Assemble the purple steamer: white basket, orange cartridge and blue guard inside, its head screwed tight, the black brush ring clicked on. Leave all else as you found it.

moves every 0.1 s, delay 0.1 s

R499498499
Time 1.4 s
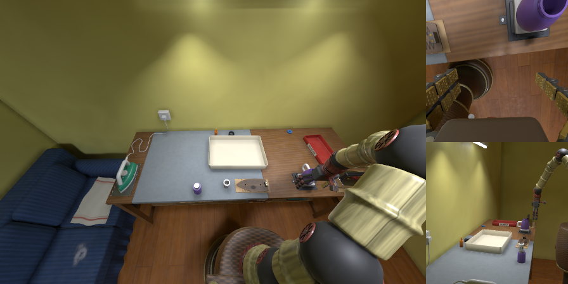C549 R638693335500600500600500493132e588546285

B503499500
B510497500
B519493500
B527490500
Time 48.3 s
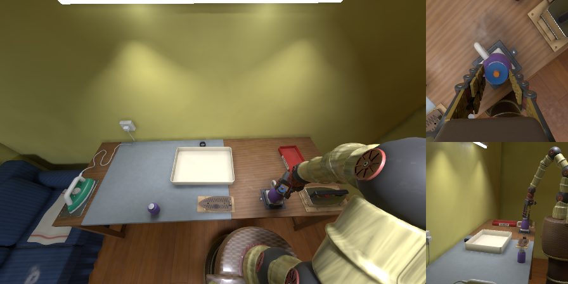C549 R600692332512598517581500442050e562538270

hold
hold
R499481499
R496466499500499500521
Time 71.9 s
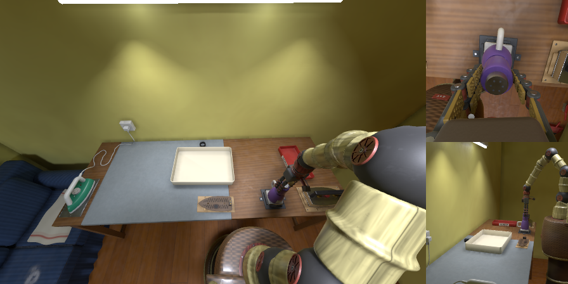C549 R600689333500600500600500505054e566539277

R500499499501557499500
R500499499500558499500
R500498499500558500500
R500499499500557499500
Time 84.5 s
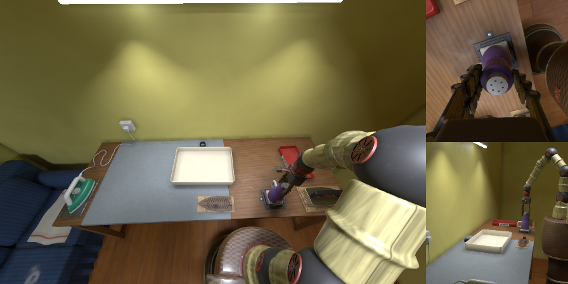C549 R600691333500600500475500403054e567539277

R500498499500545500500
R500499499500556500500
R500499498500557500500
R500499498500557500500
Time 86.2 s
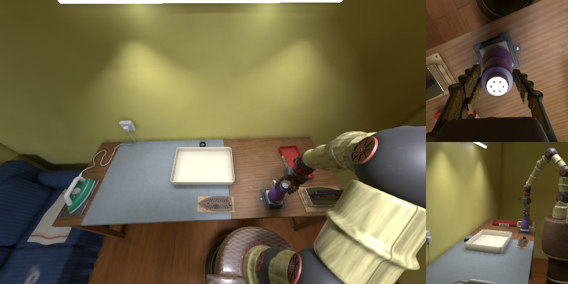C549 R600691333500600500405500531063e567539277

hold
hold
R499482499
R499465499
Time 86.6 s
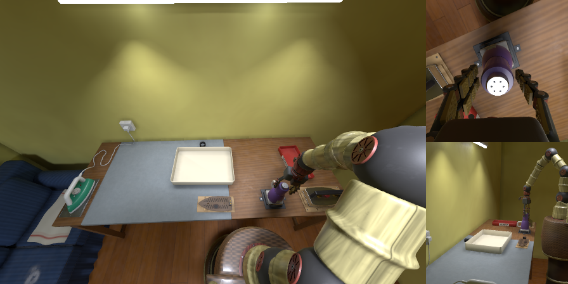C549 R600691332500600500405500531070e567539277

R498454501500499499500
R494456503500497500500
R484471514499490500500
R474488524499484499500
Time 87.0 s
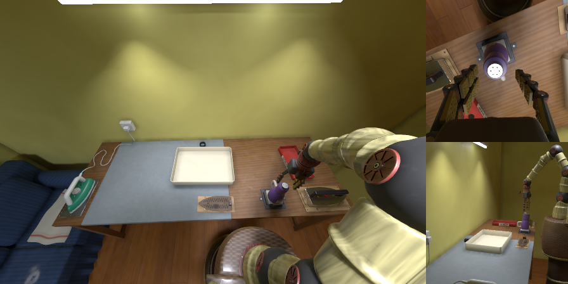C549 R598673334500600501404500528070e561534268

R468501529499480499500
R467505529499479499500
R467507527499479499500
R467507527500480500500
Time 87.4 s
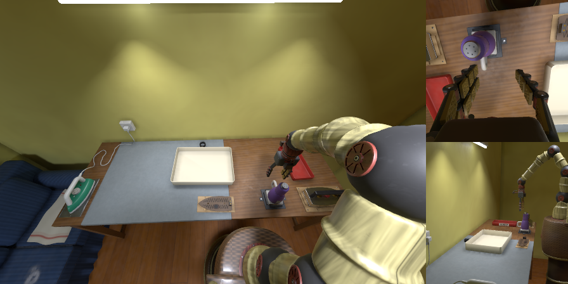C549 R586674346503600499400503500070e558535272

R467506527500480500500
R467506528500480500500
R467507529500479500500
R468507528500479500500
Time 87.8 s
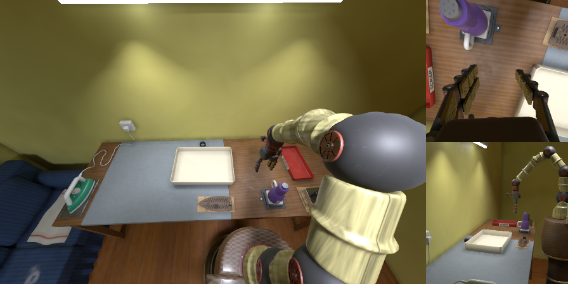C549 R572677358505600498404504472070e555537282

R468507527500480499500
R468506528500480499500
R468506528500480500500
R469506528500480500500
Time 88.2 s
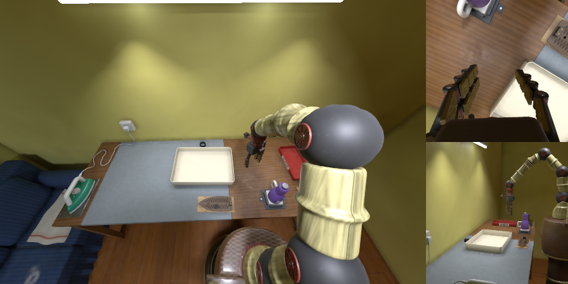C549 R558680370507600499417505445070e551541291

R469507527500480500500
R468507528500479500500
R468507528500479500500
R469506528500480499500
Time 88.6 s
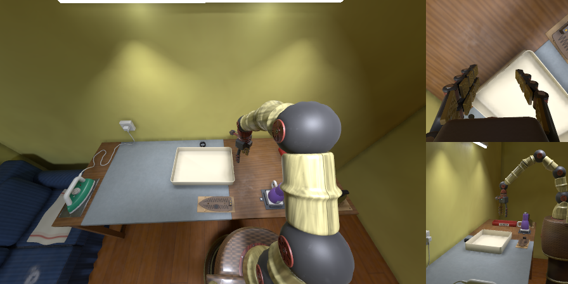C549 R545684383508600500437505422070e545546301

R469506527500480499500
R469506527500480500500
R469507528500480500500
R469506528500480499500
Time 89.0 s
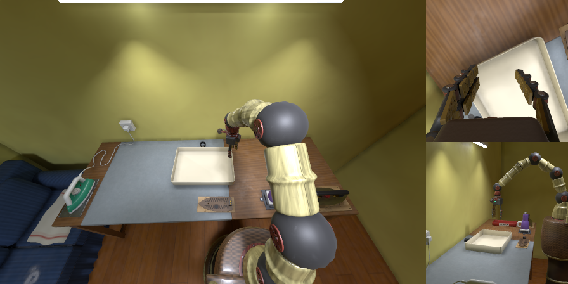C549 R532687395510600501462505408070e539553310

R469506528500480499500
R469506528500480500500
R469506527500480500500
R468506528500480500500
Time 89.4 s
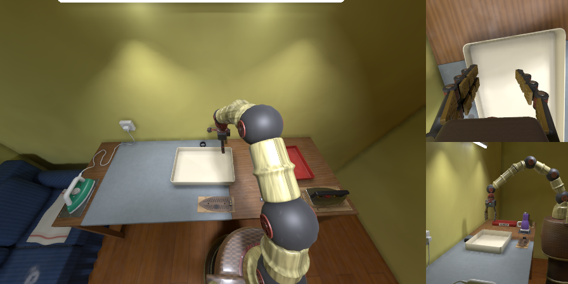C549 R519690407511599503491504401070e532561319

R469506528500480499500
R469506528500480499500
R469506527500480499500
R468506527500480500500
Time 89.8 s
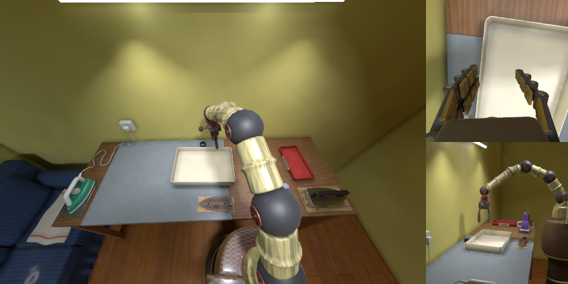C549 R505693419512599505520503402070e525570327

R469506528500480500500
R469506528500480500500
R469509528500480499500
R470513528501480499500
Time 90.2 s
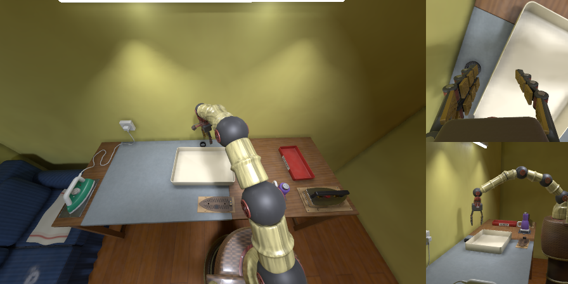C549 R492697431511599507548501412070e518583334

R472523528501481499500
R476533527500483500500
R485546521500487500500
R494549514501492500500
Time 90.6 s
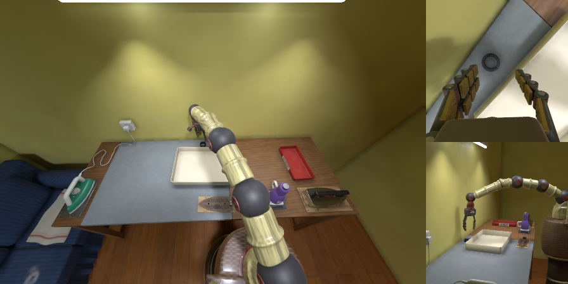C549 R481708443510599509569499428070e511603342

R500532506
R501509501
hold
hold
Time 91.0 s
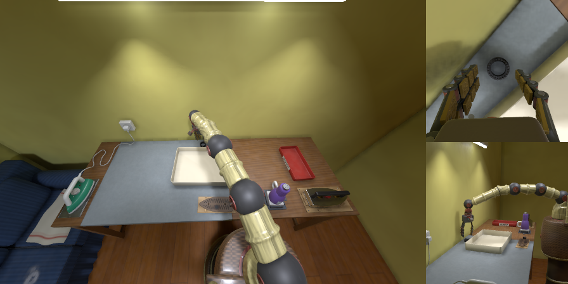C549 R479719446510599510572500431070e509617345

hold
hold
R503500498
hold
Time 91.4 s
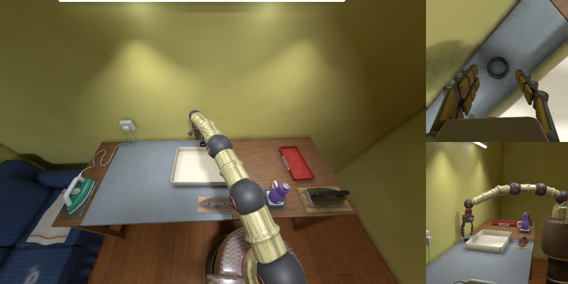C549 R479720446510599510572500431070e509617345

hold
hold
hold
R501503498
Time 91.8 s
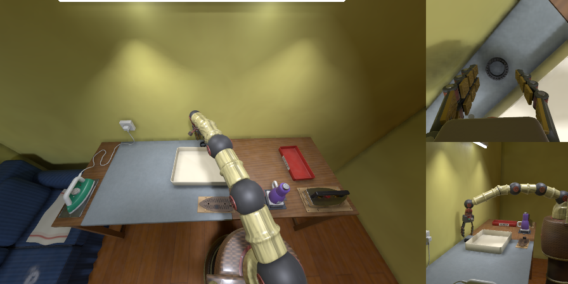C549 R480720446510599510572500431070e509617345

R502509498
R502516498
R502517498
R502514498
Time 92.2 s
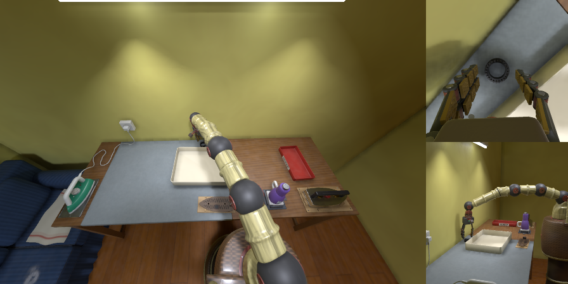C549 R480725447510599510572500431070e509620346

R502508498
R502502498
hold
hold
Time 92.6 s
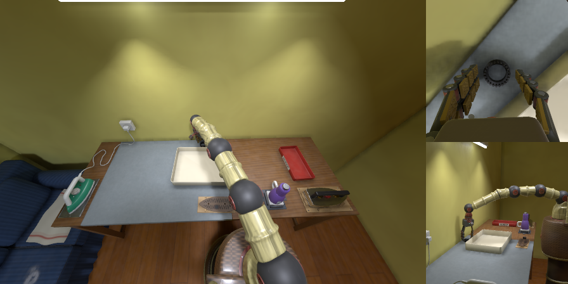C549 R480729446510599510572500431070e509624346

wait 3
R501497498
R501496497
hold
hold
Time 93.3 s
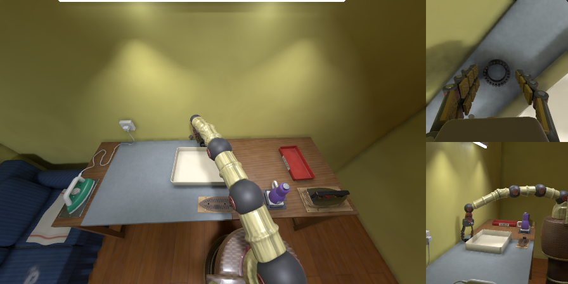C549 R480729446510599510572500431070e509623346

hold
R502498498500500500488
R502498499500500500468
hold
hold
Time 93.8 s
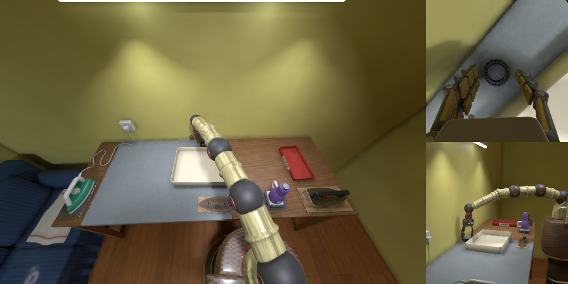C549 R480729446510599510572500431070e509624346

hold
hold
hold
hold
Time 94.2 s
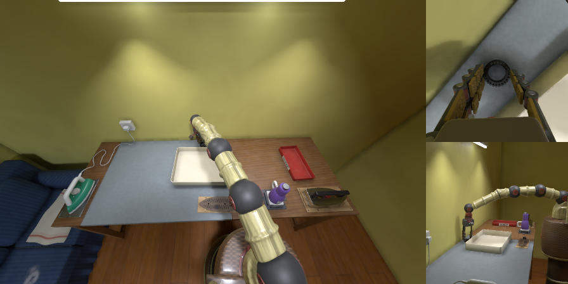C549 R480729447510599510572500431050e509624346

hold
hold
hold
hold
